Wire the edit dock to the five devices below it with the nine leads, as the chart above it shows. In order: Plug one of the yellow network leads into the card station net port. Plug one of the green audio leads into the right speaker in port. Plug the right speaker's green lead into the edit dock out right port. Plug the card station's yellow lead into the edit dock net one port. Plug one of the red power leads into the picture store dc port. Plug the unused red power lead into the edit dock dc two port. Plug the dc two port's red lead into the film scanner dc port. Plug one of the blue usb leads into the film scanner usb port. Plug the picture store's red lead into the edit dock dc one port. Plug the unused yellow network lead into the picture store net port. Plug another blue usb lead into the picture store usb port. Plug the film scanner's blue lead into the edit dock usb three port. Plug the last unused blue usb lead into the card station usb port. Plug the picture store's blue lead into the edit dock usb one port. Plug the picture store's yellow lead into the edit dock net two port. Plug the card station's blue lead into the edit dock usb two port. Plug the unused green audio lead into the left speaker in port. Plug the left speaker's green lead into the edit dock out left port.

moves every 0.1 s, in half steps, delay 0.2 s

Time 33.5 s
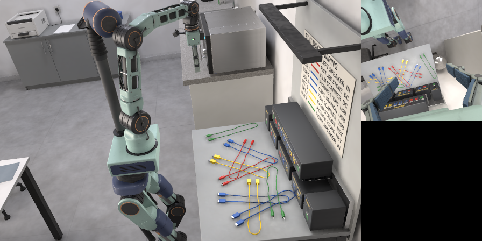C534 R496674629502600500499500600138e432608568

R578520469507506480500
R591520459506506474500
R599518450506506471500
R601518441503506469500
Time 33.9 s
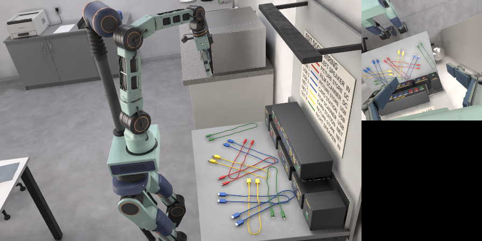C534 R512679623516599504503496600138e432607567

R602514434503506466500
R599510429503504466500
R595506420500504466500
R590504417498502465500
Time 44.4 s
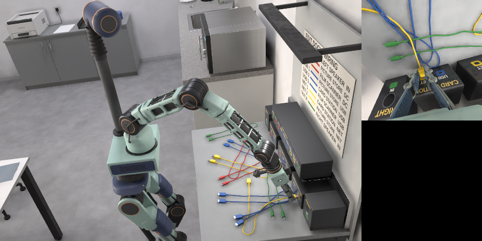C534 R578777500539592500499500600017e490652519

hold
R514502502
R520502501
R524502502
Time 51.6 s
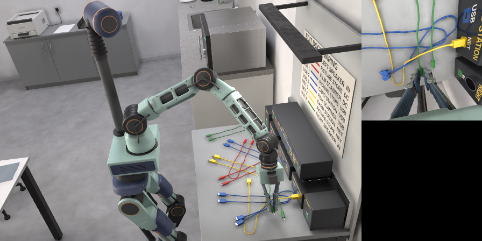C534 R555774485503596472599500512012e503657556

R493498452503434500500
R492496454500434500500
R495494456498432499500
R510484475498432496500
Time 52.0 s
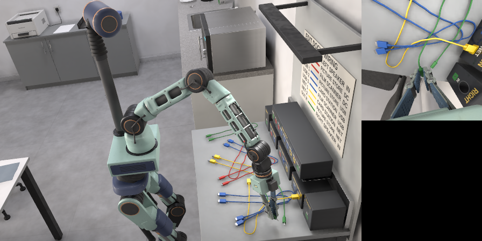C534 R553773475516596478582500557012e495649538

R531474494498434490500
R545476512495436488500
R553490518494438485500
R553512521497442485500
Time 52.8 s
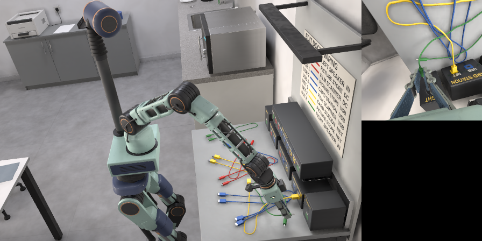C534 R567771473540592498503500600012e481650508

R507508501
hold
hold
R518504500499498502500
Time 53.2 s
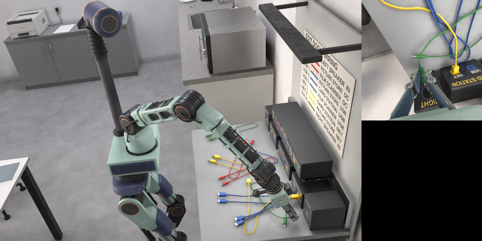C534 R573776473542591500499500600012e484656507

R531506500
R528508500
R517506498
R512504502
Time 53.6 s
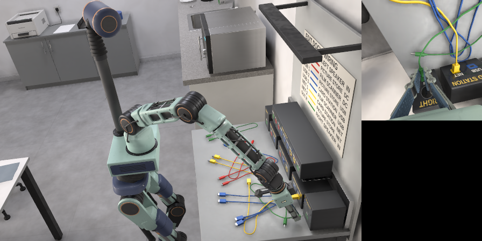C534 R575776473541591501498500600012e487659508

R514502502
R517498498
R517498498
R514498499
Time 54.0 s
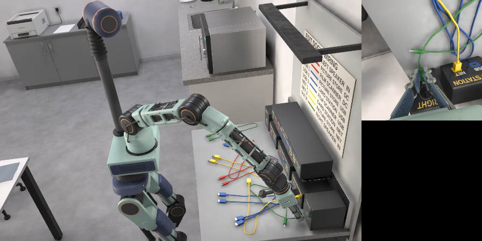C534 R579778473541591500498500600012e489662509

R511498499500500497500
hold
hold
R517498498
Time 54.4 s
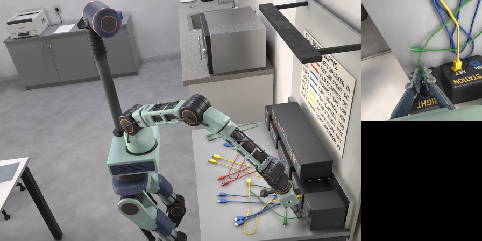C534 R580778473540592501498500600012e490663509

R521498499
R526500501
R530500502
hold
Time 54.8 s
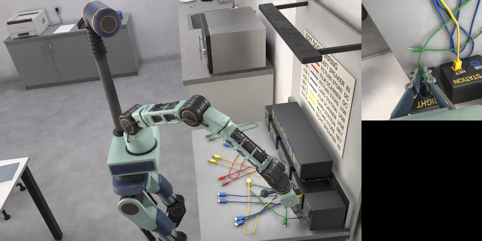C534 R580777473540592501498500600012e490664509

hold
R513500500
R502500501
R497500500
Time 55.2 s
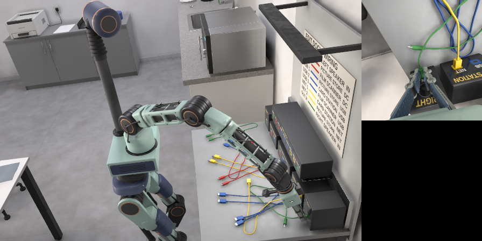C534 R581777473539592501498500600012e491665510

R496500502
hold
hold
R499500502500500500510
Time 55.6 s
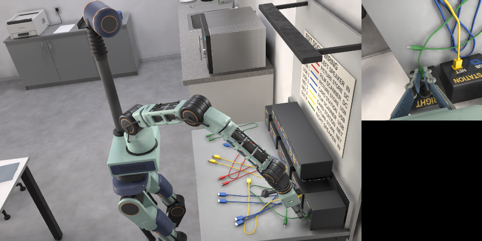C534 R581778473541591500498500600012e490663509

R502500501
hold
hold
hold
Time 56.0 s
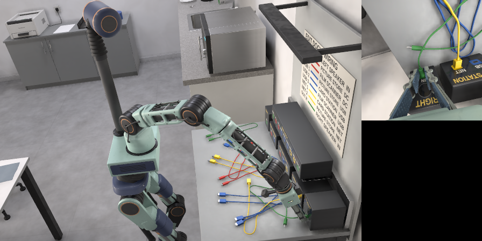C534 R581778474541591500498501600022e490664509

hold
hold
R492478501
R484458500500502500504
R484452500502516501500
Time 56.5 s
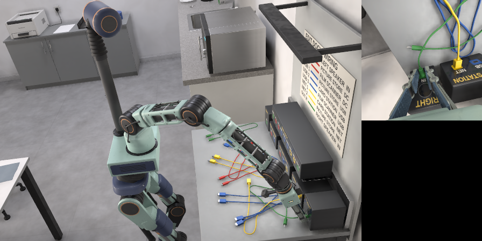C534 R581778474541591500498500600022e490664509

R487466503502534501500
R491482505500548503500
R488494505500558503500
R488500505500560503500
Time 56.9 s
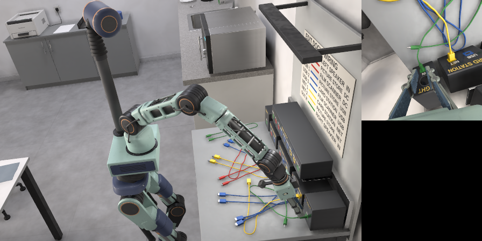C534 R578768474541591494516500599026e488654514

R486502507500562503500
R486502507500562503500
R485502506500564503500
R488500505499562502500
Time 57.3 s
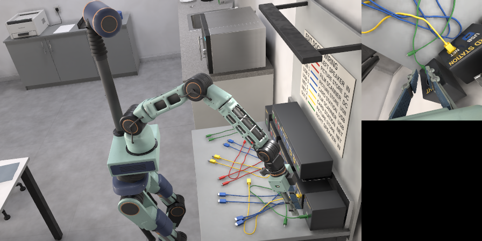C534 R575768475533592478558499581026e495651531

R488500505499562502500
R486502507500562503500
R486502507500562503500
R486500507500562503500
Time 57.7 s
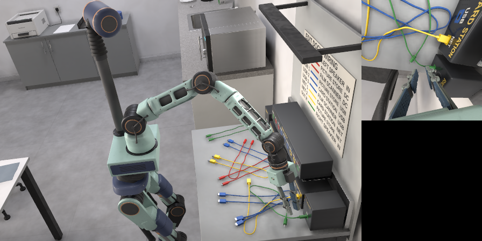C534 R572768477518592466589499546026e502657549

R486500507502560501500
R488502505500552500500
R491502505500542500500
R495502503500524500500
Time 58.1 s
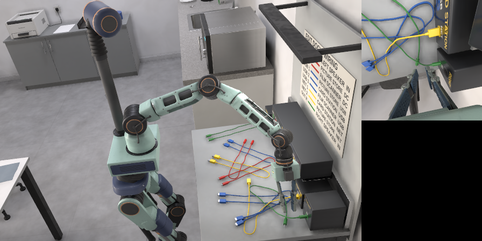C534 R569768478501593462600500502026e507668557

hold
hold
hold
R494514485506500499500
R487530469513498497500
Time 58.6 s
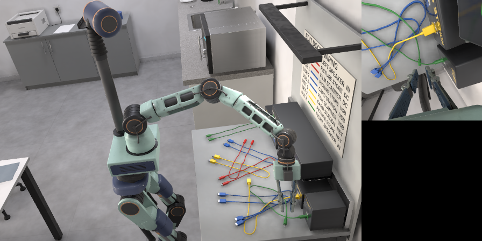C534 R568768479495593462599500487026e508672557

R484540460515498497500
R486538467514498499500
R491538482
R498536496503500500500
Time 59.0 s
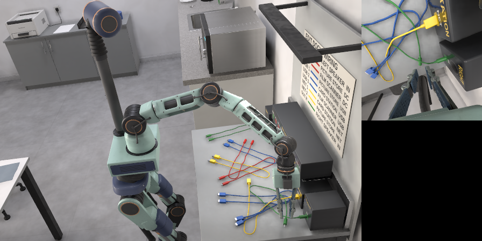C534 R566774473496595469599500488026e508673549

R504532508
R507526516
R508516525
R510508529e504506524
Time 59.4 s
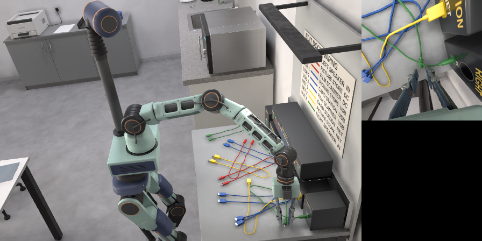C534 R565781471496596473599501488026e509678544

R506504521
hold
hold
R500504503500500500490
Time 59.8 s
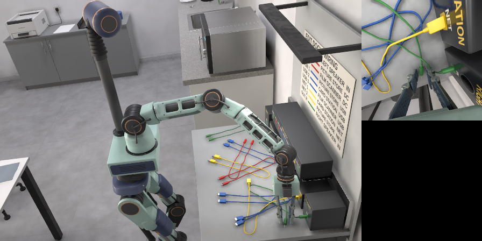C534 R567783476497596472599500488026e509679548

R500504503500500500490
R500506503502500501490
R502504501500500500484
hold
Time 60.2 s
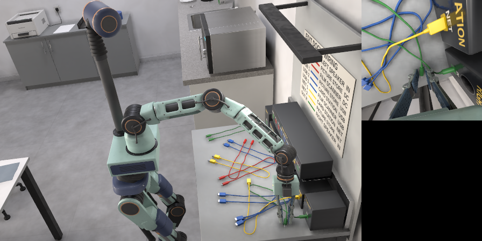C534 R567783476497596472599500488021e509679548

hold
hold
hold
hold
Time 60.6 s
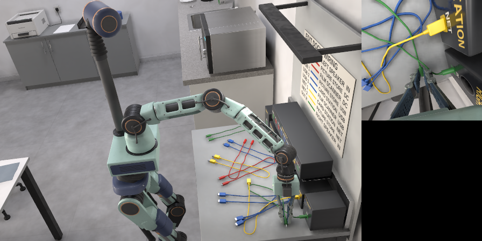C534 R567783476497596472599500488012e509679548

hold
R498476499502498501500
R497448500502494501500
R486430501500478500500
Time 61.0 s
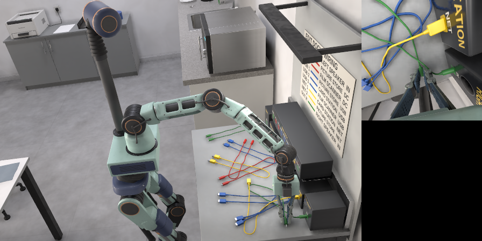C534 R567783476496596472599500488011e509679548

R473430504500460500500
R465440507500446500500
R464448512500438500500
R472454518500438500500
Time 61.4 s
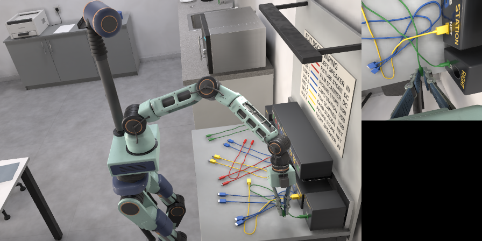C534 R563769477503596472599500510011e506665551

R480454525499436502500
R492454535497436500500
R504454542497436497500
R515454551495438496500
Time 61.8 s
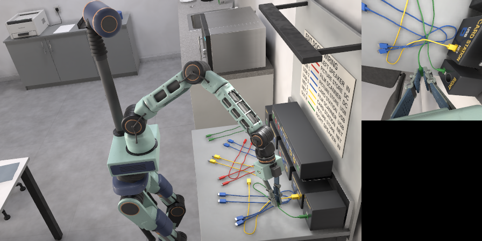C534 R557759482516596476583500555011e495645549

R521454559497436495500
R524454562497436495500
R527454561498438493500
R530454561501438493500
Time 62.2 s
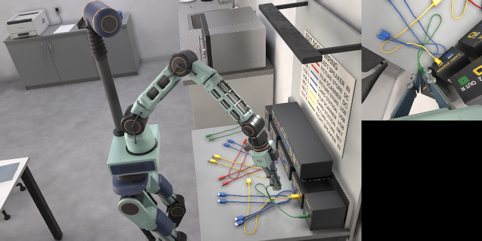C534 R561749493530594483548500588011e483632546

R531462557501442493500e473486473
R538484542502456494500
R544506526501474496500
R529510509
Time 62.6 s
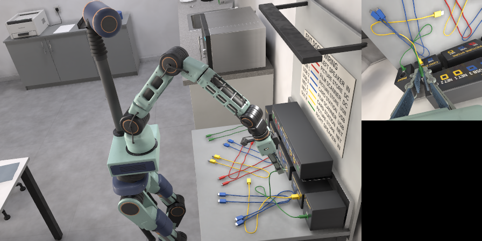C534 R568740506539592497506500600011e475626541

R509504502
R500498500500500500500
hold
R500500500500500500500
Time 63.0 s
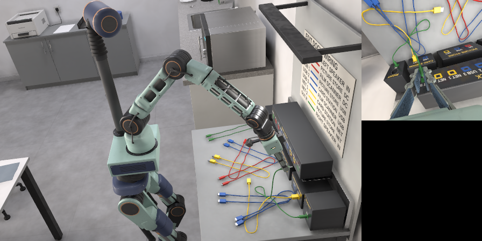C534 R572742508540592501498500600011e478629538

hold
hold
R518502497
R532506496
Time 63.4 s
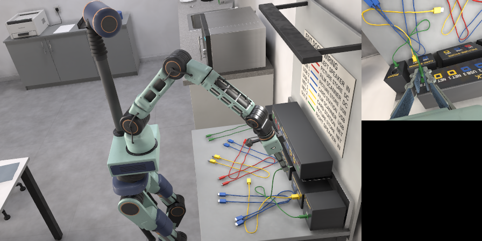C534 R572741508540592501498500600011e478629538

R527510499
R517508501500500500500
R512504502
R516500500
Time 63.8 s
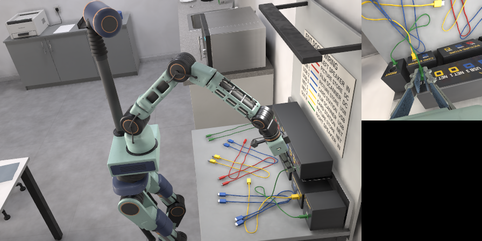C534 R578743508539592501498500600011e481632538

R520500501
R526500501
hold
hold
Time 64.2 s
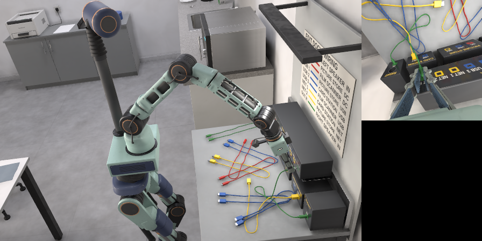C534 R578743508538593501498500600011e483634538

hold
R513496500
R502496501
R490494502
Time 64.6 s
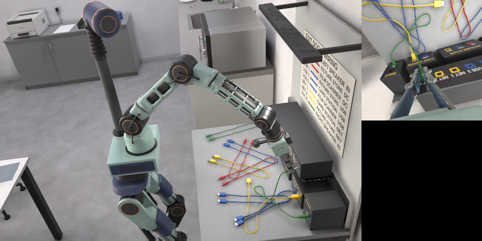C534 R578744508537593501498500600011e484635538

R479492501
R472492500
R472490503
R482492503
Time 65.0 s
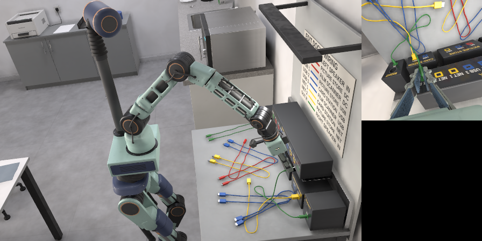C534 R575743508540592501498500600011e481632538

hold
hold
hold
R510500498
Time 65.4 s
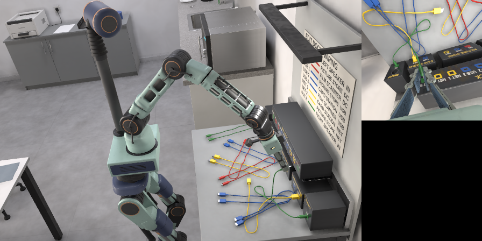C534 R572741508539592501498500600011e478629538

R520500498500498500500
R524502499
R521502499
R517504498
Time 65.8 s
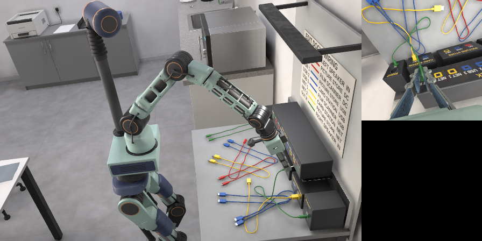C534 R574741508539592501497500600011e479630538

R513506500
R513506500
R513500500
R520500501
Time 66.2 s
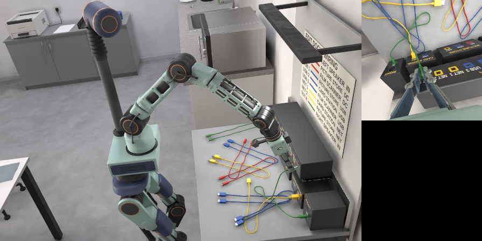C534 R578743508539592501497500600011e482633538

R523500501
R523500501
R523498501
R523498501
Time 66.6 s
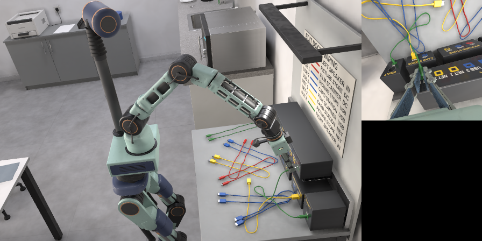C534 R578743508537593502497499600012e483634538

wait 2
R513500500
R502500501
R492498501
R480494502
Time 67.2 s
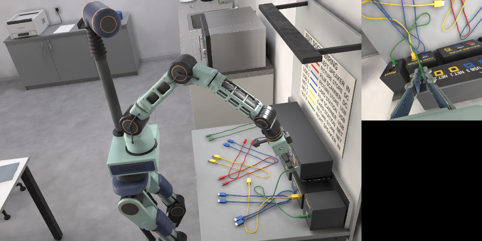C534 R578743508538593501497500600011e483634538

R470490501
R470490501
R483492502
R494498501
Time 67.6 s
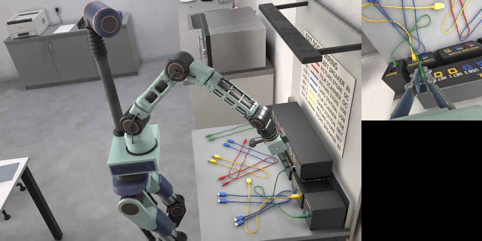C534 R575742508540592501497500600011e479631538

R500500500
hold
R503500500
R518500500500498500500
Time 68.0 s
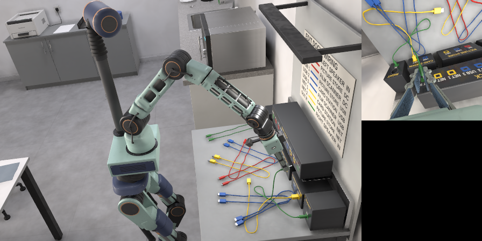C534 R572741508539592501497500600011e478629538

R533502498
R528504500
R517506501
R513504500
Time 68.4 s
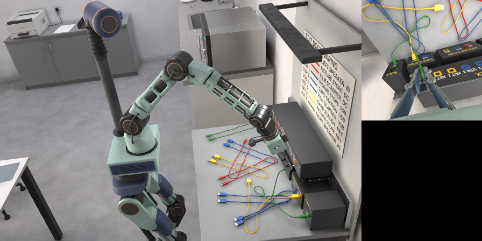C534 R576741508539592502496500600011e480631537

R514502499
R518500500
R523500501
hold
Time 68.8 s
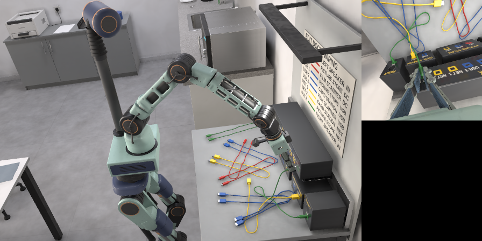C534 R578742508538592502496500600011e482634537

R523500501
hold
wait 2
R510500501
R497500500500500497500
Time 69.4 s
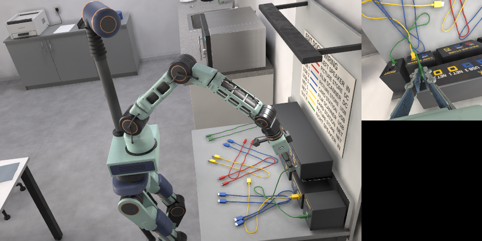C534 R578742508537593502496499600011e483634537

R490498499498500509500
R486496501498502522500
R487496503500502528500
R489496501499502533500
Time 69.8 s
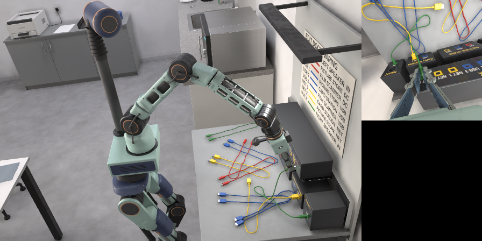C534 R577742508534594501496500600011e483633538

R490496499499502533500
R490496502500500528500
R493498502500500518500
hold
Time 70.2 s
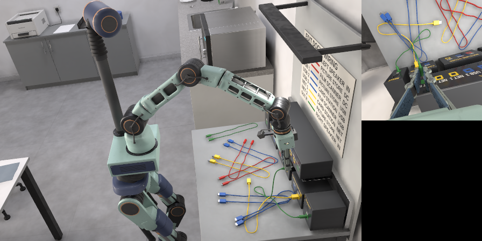C534 R575741508511599500498500600012e490641541

hold
hold
hold
hold
